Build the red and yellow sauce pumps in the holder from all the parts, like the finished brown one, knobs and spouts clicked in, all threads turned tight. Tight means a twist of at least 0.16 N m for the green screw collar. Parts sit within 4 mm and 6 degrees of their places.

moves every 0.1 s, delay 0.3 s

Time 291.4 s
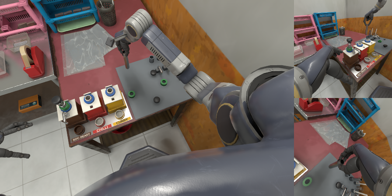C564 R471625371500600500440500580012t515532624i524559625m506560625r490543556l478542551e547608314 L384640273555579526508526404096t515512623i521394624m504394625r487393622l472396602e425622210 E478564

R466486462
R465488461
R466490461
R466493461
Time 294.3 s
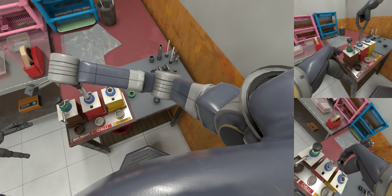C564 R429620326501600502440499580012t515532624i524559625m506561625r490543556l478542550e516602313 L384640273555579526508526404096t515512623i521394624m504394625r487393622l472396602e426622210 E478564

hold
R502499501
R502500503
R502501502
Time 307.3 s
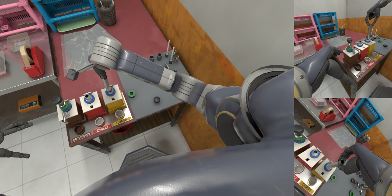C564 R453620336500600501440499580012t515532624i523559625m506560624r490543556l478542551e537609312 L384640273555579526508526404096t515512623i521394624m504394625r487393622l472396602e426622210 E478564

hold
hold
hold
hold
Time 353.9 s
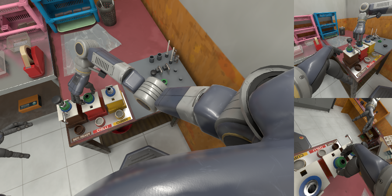C564 R429649325501600501436501423048t515515625i524579626m506579625r490540566l479539559e504602304 L384640273555579526508526404096t515512623i521394624m504394625r487393622l472396602e426622210 E478564

hold
hold
hold
R502499500500490501500t500505500i500494500m500495500
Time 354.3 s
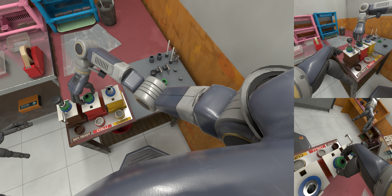C564 R429649325501600500436501423048t515515625i524579626m506579625r490540566l479539559e504601304 L384640273555579526508526404096t515512623i521394624m504394625r487393622l472396602e426622210 E478564

R502499500500480501500
R501499500500478500500t500505500m500495500
R500500499500478500500t500505500i500494500m500495500
R501499499500483500500t500504500i500499500m500495500
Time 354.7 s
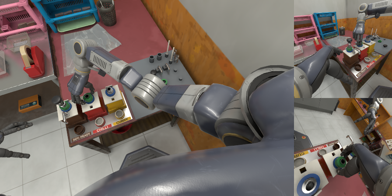C564 R429649326501600500445501417044t515517625i524576626m506576626r490540566l479539559e502599305 L384640273555579526508526404096t515512623i521394624m504394625r487393622l472396602e426622210 E478564

R503498499t499500500m500495500
Rt499501499i500497499m500499499
Rt500506499i499494499m500498499
Rt501511498i499493499m500497498r500500497l500500497
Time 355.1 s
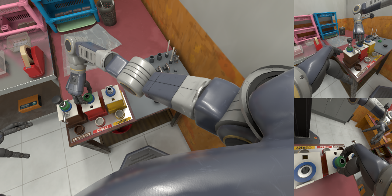C564 R429649326501600500470501405037t516520625i524574626m506571626r490540566l479539559e493584309 L384640273555579526508526404096t515512623i521394624m504394625r487393622l472396602e426622210 E478564

Rm500496499
R501499499500506500500t501509499r500500497
R501499499500515500500r500500497l501500498
R502499499500521500500r500500497l501501498
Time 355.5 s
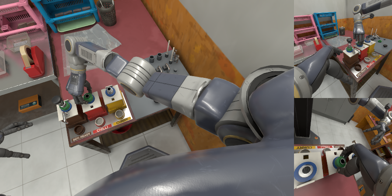C564 R429649326501600500470501405035t515521624i524572626m506570625r490540564l479540557e493584309 L384640273555579526508526404096t515512623i521394624m504394625r487393622l472396602e426622210 E478564

R503498499500523500500l501501498
R502499499501525500500t503509498r500500497l500500498
R501500499501534500500
R502499499500545500500t503510498m500496499r500501497l500500498
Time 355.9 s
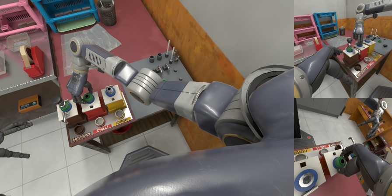C564 R429649326501600500448501415035t514521625i524572626m506570625r490540561l479540555e499594307 L384640273555579526508526404096t515512623i521394624m504394625r487393622l472396602e426622210 E478564

R502499499501551501500t503511498i499494499m500495499l500501498
R502499498501553500500t503512498i499493499
R501500498501553500500m500495498r500501499l500501499
R500500499501552500500r500501499l500501499e509513469
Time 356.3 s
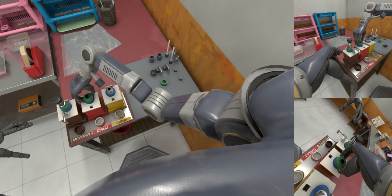C564 R429649326502600500409502458035t514521624i524572626m506570625r490540558l479540553e510610298 L384640273555579526508526404096t515512623i521394624m504394625r487393622l472396602e426622210 E478564

R500500499501551500500t504512498e496508465
R500500499501551500500e486502464
R500500498501552499500r499501499
R500500498501552499500
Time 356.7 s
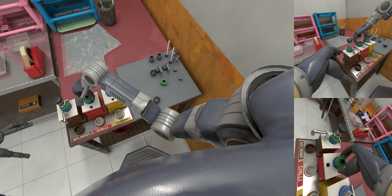C564 R429649326501600500407501537034t514521624i524572626m506570625r490542557l478542551e518620284 L384640273555579526508526404096t515512623i521394624m504394625r487393622l472396602e425622210 E478564

R500500499501552499500
R500500499501553499500
R500500499501553499500
R500500499501553499500
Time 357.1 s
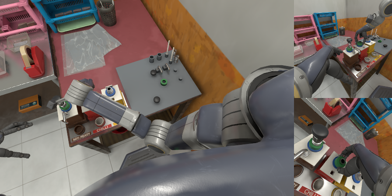C564 R429649326500600499461501592034t515521624i524571626m506570625r490542556l478542551e512619273 L384640273555579526508526404096t515512623i521394624m504394625r487393622l472396602e425622211 E478564

R500500498501546498500
R500500498500533498500
R501500499500524499500
R501500499500521500500
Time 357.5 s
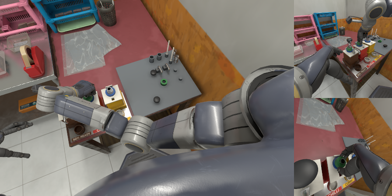C564 R429649326500600501546499589034t514521624i524571626m506570625r490542556l478542551e490603274 L384640274555579526508526404096t515512623i521394624m504394625r487393622l472396602e426622211 E478564

R501500499500521499500
R501499499500518499500
R502499498500510499500t505513498m499495499
hold
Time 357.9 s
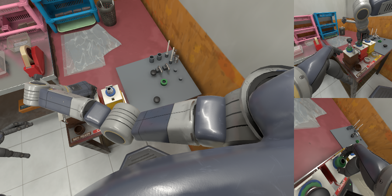C564 R429650326500600501571499571034t514521624i524571626m506570625r490542556l478542551e483594277 L384640274555579526508526404096t515512623i521394624m504394625r487393622l472396602e426622211 E478564

R502499499499500500500
hold
Rt505508499i499495499m500497499
R503499499500502500500t501502500i500499500m500499500
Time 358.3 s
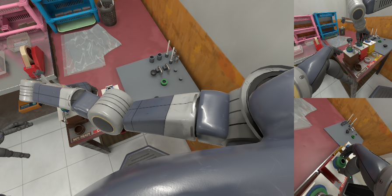C564 R429649326501600501580499560034t514521624i524571626m506570625r490542556l478542551e479583282 L384640274555579526508526404096t515512623i521394624m504394625r487393622l472396602e426622211 E478564

R503500499500500500500t500499500i500501500m500501500
R501500499500490500500t500498500i500503500m500503500
R501500499500480500500t500497500i500504500m500504500
R503499498500476500500t501495500i500506500m500506500r500500501l500500501
